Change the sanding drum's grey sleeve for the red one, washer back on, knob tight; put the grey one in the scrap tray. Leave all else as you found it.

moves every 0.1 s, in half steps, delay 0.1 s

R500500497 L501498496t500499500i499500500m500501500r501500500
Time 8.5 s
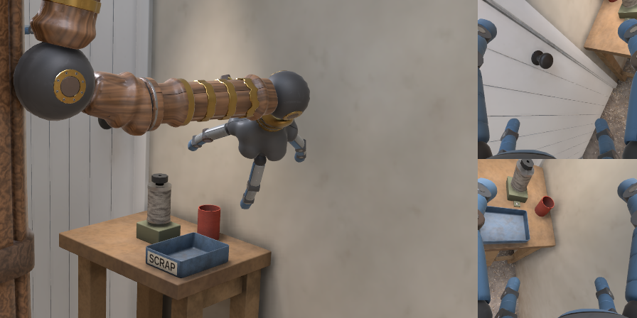C514 R508589641481555582598510516195t500390679i609500679m500609679r391500679e438540522 L375571742581554525528502404195t500610679i610500679m500390679r390500679e358542629

L507500492506504502500t500494500i494500500m500506500r506500500
L516502488515510507500t500488500i488500500m500512500r512500500
R501498496 L534508476530520518500t500489500i488500500m500512500r512500500
L550512464545532528500t500492500i489500500m500511500r511500500
L565516456555544534500t500495500i489500500m500511500r511500500
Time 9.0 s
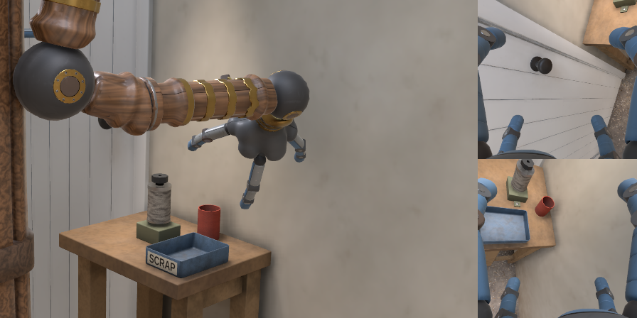C514 R508589641481555582598510516195t500390679i609500679m500609679r391500679e438540522 L380573739578558525516520403174t500597679i597500679m500403679r403500679e360543625

L576520449562554541500t500495500i489500500m500511500r511500500
L578524446565560544500t500494500i489500500m500511500r511500500
L578524446564562542500t500492500i489500500m500511500r511500500
L581522446561566542500t500492500i489500500m500512500r512500500
L581522446558568543500t500491500i488500500m500512500r512500500
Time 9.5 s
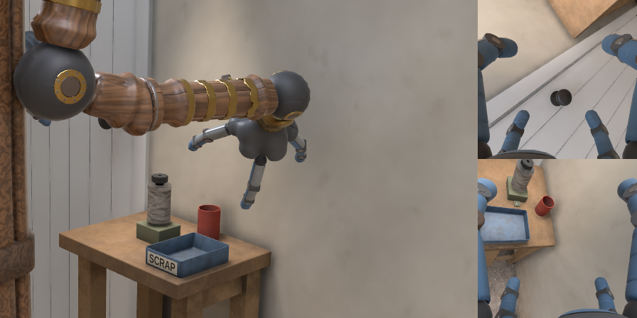C514 R508589640481555582598510516195t500390679i609500679m500609679r391500679e438540522 L401580725565572524451564441147t500587679i580500679m500420679r420500679e367543608

L580524448555570540500t500491500i488500500m500512500r512500500
L580524448552574540500t500491500i488500500m500512500r512500500
L578524446550576543500t500491500i488500500m500512500r512500500
L580522445548576542500t500491500i488500500m500512500r512500500e494496471
L580524445544578541500t500489500i488500500m500512500r512500500e492498482
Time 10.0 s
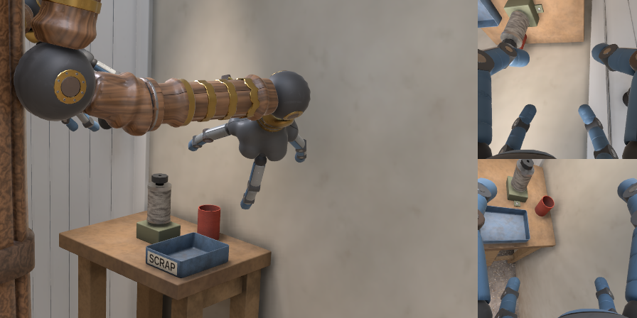C514 R508589640481555582598510516195t500390679i609500679m500609679r391500679e438540522 L423588711550584523414544525114t500572679i561500679m500439679r439500679e367542594

L580524448540580540500t500488500i487500500m500512500r512500500e487500499
L580524448537582540500t500488500i487500500m500513500r513500500e487500512
L579524449534584540500t500487500i487500500m500513500r513500500e490502523
L574522451528580538500t500487500i494500500m500506500r506500500e497504531
L565520456522572532500t500487500i495500500m500505500r505500500
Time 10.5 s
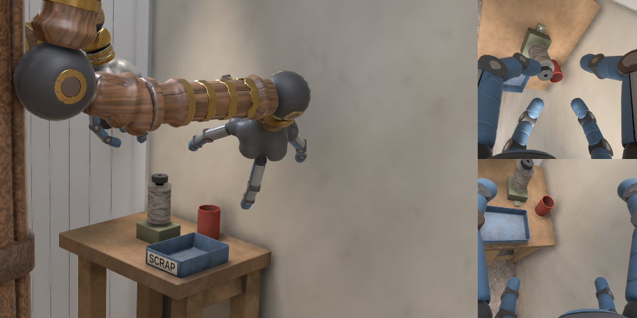C514 R509589640481555582598510516195t500390679i609500679m500609679r391500679e438540522 L445595696533592522456495590075t500553679i542500679m500458679r458500679e364542594

L549514465516554524500t500498499i497500499m500503499r503500499
L531510477510536516500t500493497i486500495m500514495r514500495
L517504486503520508500t500496500i499500500m500501500r501500500
L505500494500508503500t500497501
Lt500498501i506500502
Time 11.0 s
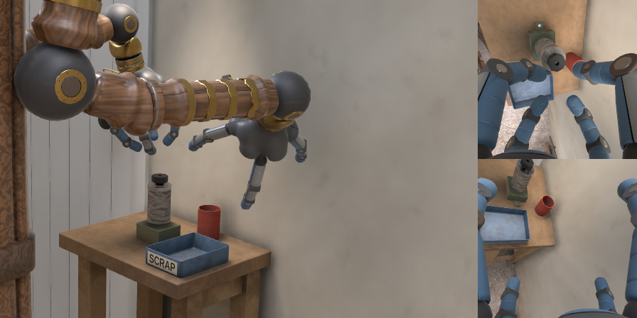C514 R509589640481555582598510516195t500390679i609500679m500609679r391500679e438540522 L455599690524595521496480598057t500541678i535500678m500465678r465500678e365543601

hold
hold
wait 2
L496498499
hold
hold
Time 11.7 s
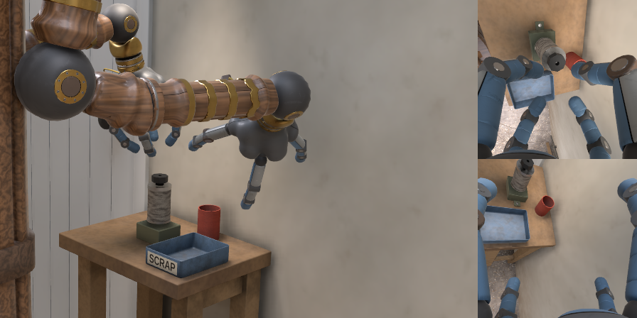C514 R509589640481555582598510516195t500390679i609500679m500609679r391500679e438540522 L455599690524595521496480598059t500540679i539500679m500461679r461500679e365543601

hold
L502504501499506504500
L508512507495514512500
L514524515490524521500
L517534520485532529500
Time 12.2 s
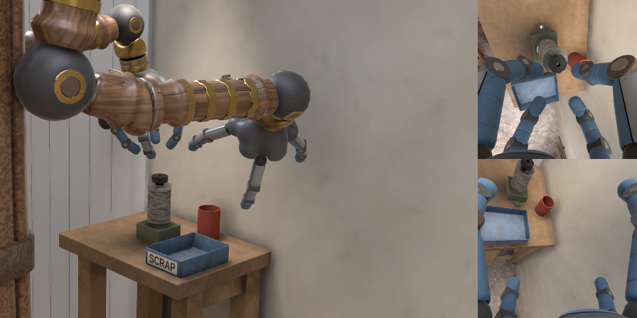C514 R508589640481555582598510516195t500390679i609500679m500609679r391500679e438540522 L456601691520597517505482598059t500540679i539500679m500461679r461500679e367543605

L519540521482536530500
L518544519482534524500
L509546511487522515500
L500544503495508506500
L498538496
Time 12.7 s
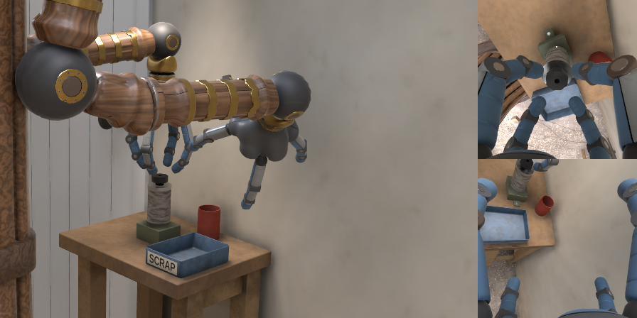C514 R509589641481555582598510516195t500390679i609500679m500609679r391500679e438540522 L460614695500600500533500594059t500540679i539500679m500461679r461500679e378541628

L497528495
L497514497
L499504502
hold
hold
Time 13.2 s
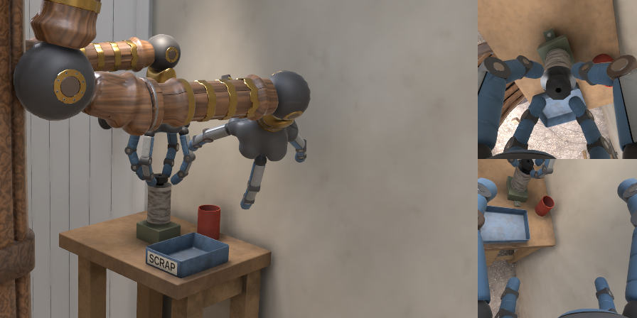C514 R509589640481555582598510516195t500390679i609500679m500609679r391500679e438540522 L459619695500600500533500594059t500540679i539500679m500461679r461500679e378541629

L500500497t500498500i497500500m500503500r503500500
L500502497500498500500t500496500i495500500m500505500r505500500
L498504499t500496500m500505500r505500500
L500502500t500496500i495500500m500505500r505500500
Lt500496500i495500500m500505500r505500500
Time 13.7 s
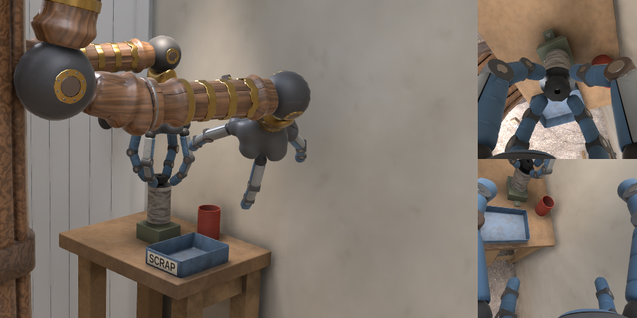C514 R509589640481555582598510516195t500390679i609500679m500609679r391500679e438540522 L460620695500600500532500595050t500536679i535500679m500466679r466500679e379541629

L498500499t500496500i495500500m500505500r505500500
L498500499500498500500t500496500i495500500m500506500r506500500
Lt500496500i495500500m500506500r506500500
Lt500496501i495500500m500506500r506500500
Lt500496500i499500499m500501499r503500499
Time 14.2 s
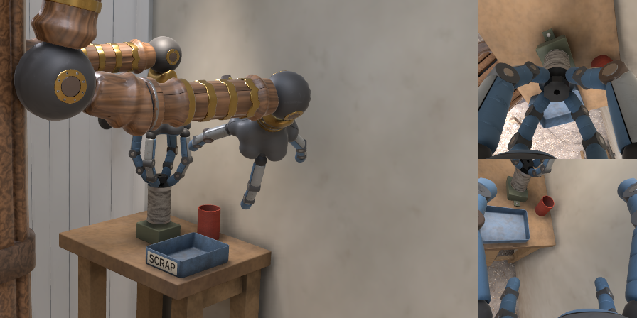C514 R509589640481555582598510516195t500390679i609500679m500609679r391500679e438540522 L460620695500600500531500595037t500529679i528500679m500473680r473500680e379541629

Lt500495500i500500499m500500499r501500499
Lt500498499i497500498m500505498r504500498
Lt500490495i481500492m500520491r519500491
Lt500480488i468500482m500534480r532500481
L498498499500492500500t500473483i460499474m500542472r540500472
L498498499500484500500t500474484m500540473r540500473
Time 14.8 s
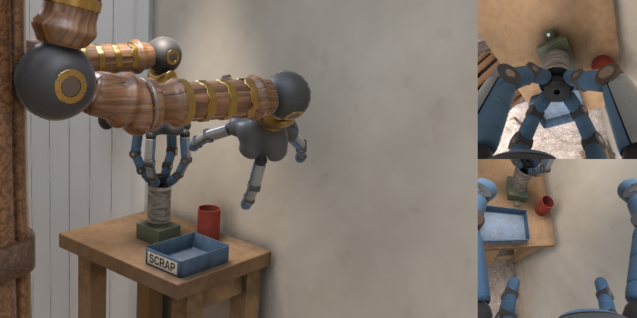C514 R509589640481555582598510516195t500390679i609500679m500609679r391500679e438540522 L460620695500600500531500595031t500525678i526501678m500475679r476500679e379541629

L498496499500482500500i462499475
L498496499500482500500
L498496499500480500500
L498496499501478498500
L498496499501472498500
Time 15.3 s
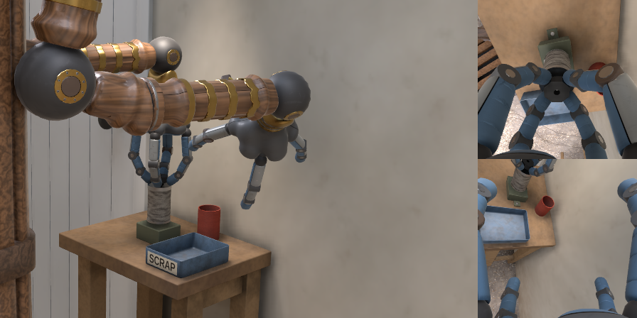C514 R509589640481555582598510516195t500390679i609500679m500609679r391500679e438540522 L460620695500600500513500599030t500525678i526500678m500475679r476500679e379541629

L498496499500464500500
L498496499500452500500
L498496499500438500500
L498496499500424500500
L498496499500414500500
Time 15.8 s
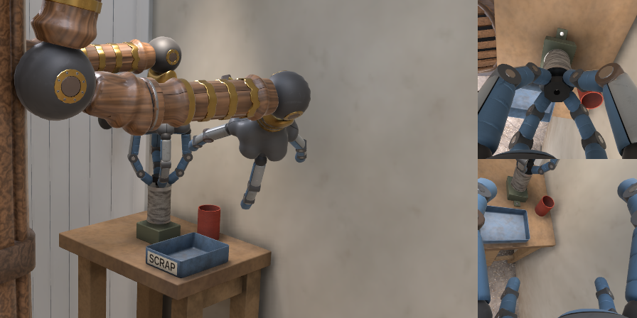C514 R509589640481555582598510516195t500390679i609500679m500609679r391500679e438540522 L460620695500600500466500594030t500525678i526500678m500475679r476500679e379541629

L498496499500410500500
L498496499500408500500r539498473
L498496499500408500500
L500496497500408500500
L500496497500406500500
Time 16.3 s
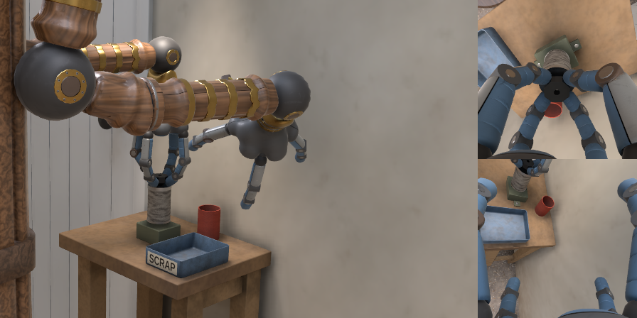C514 R509589640481555582598510516195t500390679i609500679m500609679r391500679e438540522 L460620695500600500406500534030t500525678i526500678m500475679r476500679e379541629

L500496497500406500500
L500496497500408500500
L500496497500408500500
L500496497500406500500
L500496497500406500500
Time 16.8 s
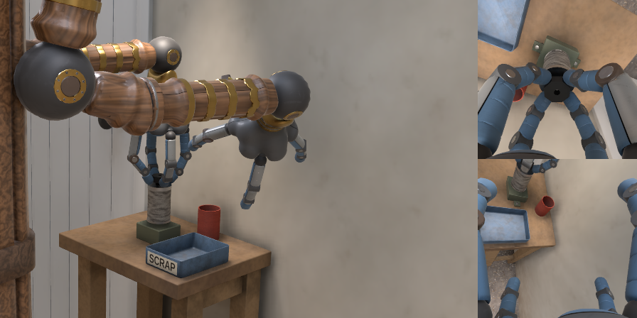C514 R508589640481555582598510516195t500390679i609500679m500609679r391500679e438540522 L459620695500600500415500447030t500525678i526500678m500475679r476500679e380541628

L501496498500408500500
L501496498500408500500
L501496498500406500500
L500496500501406498500
L500496500501408498500
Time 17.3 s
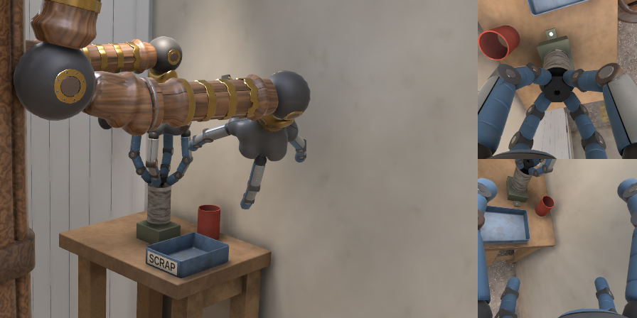C514 R508589640481555582598510516195t500390679i609500679m500609679r391500679e438540522 L459620695499600500489500401030t500525678i525500678m500475679r476500679e380541628

L500496500498408499500
L500496500498406499500
L500496500501406498500
L500496500501408498500
L500496500500408500500
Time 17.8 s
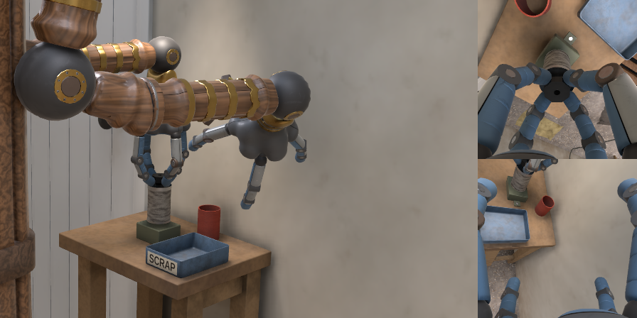C514 R509589640481555582598510516195t500390679i609500679m500609679r391500679e438540522 L460620695500600500571500430030t500525678i525500678m500475679r476500679e380541627

L500496500500406500500
L500496500500406500500
L500496500500408500500
L500496500501410498500
L500496500501418498500
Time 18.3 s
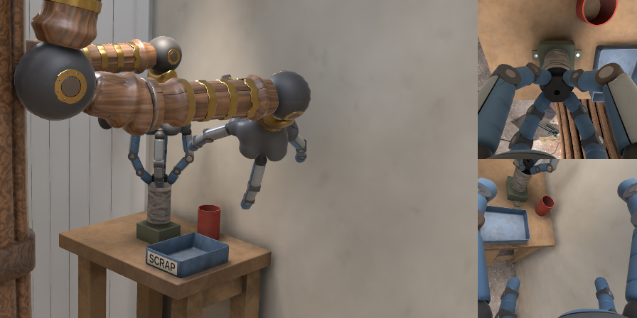C514 R509589640481555582598510516195t500390679i609500679m500609679r391500679e438540522 L460620695500600500599500512030t500525678i525500678m500475679r476500679e381541627

L499496502500450500500
L499496502500482500500
hold
hold
L498496499501504498500t500481489i471499483m501532481r531498482
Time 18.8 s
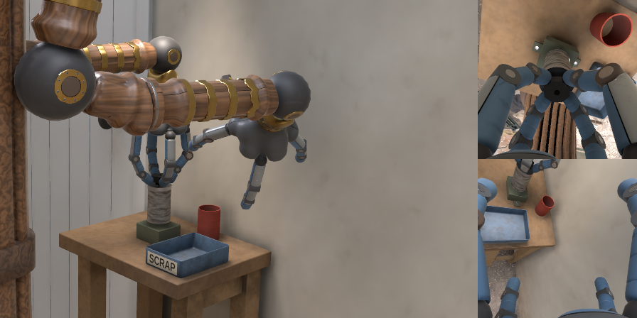C514 R509589640481555582598510516195t500390679i609500679m500609679r391500679e438540522 L460620695500600500590500543030t500524678i525500678m500475679r476500679e381541627

Lt500493497i489500495m500512495r511499495
L499496502500506500500t500501500i500501500m500499500r499500500
L498498499500510500500t500501500i501500500
L498498499500524500500t500502499i502500499m501499499r499500499
L498498499500542500500t500502499i502500499m501499499r499500499
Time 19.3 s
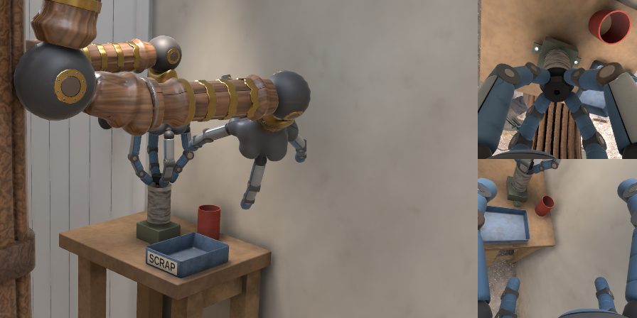C514 R509589640481555582598510516195t500390679i609500679m500609679r391500679e438540522 L460620695500600500593500536035t500527678i528499679m499472680r473501679e381541627

L497498500501564498500t500504500i504501500m501495500r495499500
L497500500501582498500m501495500r495499500
L497500497500592500500t500503501
L498498496500594500500m500499500
L498498499500592500500
